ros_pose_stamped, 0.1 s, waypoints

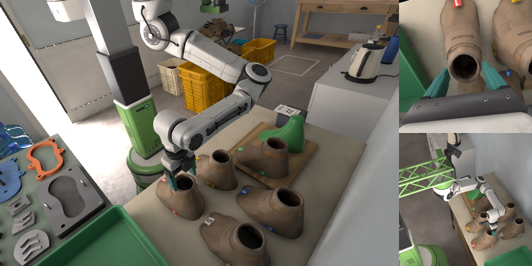R 611 -218 156, 0 0 -100, 0 100 0, 77. Base. Camera 987 -451 701, -58 51 -63, 71 70 -9
pose: {position: {x: 0.6113, y: -0.2184, z: 0.1562}, orientation: {x: 0.001, y: 1.000, z: -0.001, w: 0.000}}
gripper: {position: 0.0767}
base: {forward: 0.0000, left: 0.0000, turn_left: 0.000}

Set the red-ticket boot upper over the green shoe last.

pose: {position: {x: 0.6112, y: -0.2191, z: 0.1559}, orientation: {x: 0.001, y: 1.000, z: -0.002, w: 0.001}}
gripper: {position: 0.0936}
base: {forward: 0.0000, left: 0.0003, turn_left: 0.000}
